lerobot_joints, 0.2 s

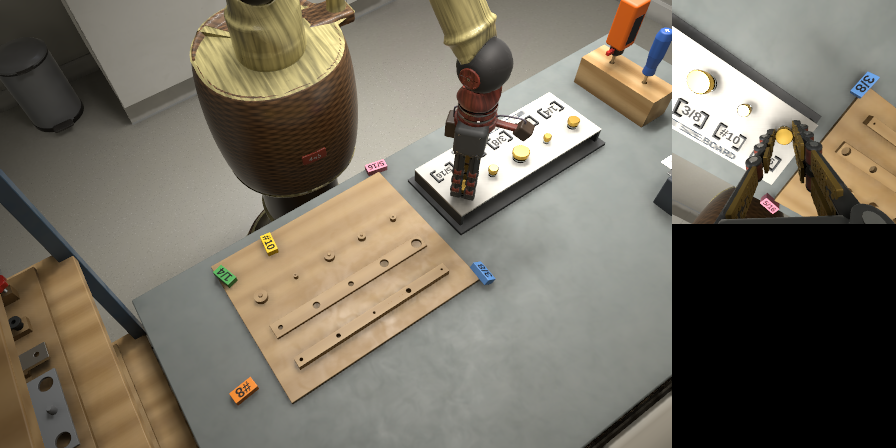R joints -22 14 36 97 0 34 159, 510 193 72, 0 0 -100, 68 -73 0, 27. Torso joints 261. Base. Camera 1026 -256 891, -55 19 -81, 45 89 -9
{"j1.pos": -21.8, "j2.pos": 13.6, "j3.pos": 35.8, "j4.pos": 97.0, "j5.pos": 0.3, "j6.pos": 33.5, "j7.pos": 158.7, "grip.pos": 20, "t1.pos": 260.8, "forward.pos": 0.0, "left.pos": 0.0, "turn_left.pos": 0.0}

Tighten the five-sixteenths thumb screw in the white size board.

{"j1.pos": -21.9, "j2.pos": 13.6, "j3.pos": 35.8, "j4.pos": 97.0, "j5.pos": 0.3, "j6.pos": 33.6, "j7.pos": 166.8, "grip.pos": 28, "t1.pos": 260.8, "forward.pos": -0.1, "left.pos": 0.1, "turn_left.pos": 0.0}
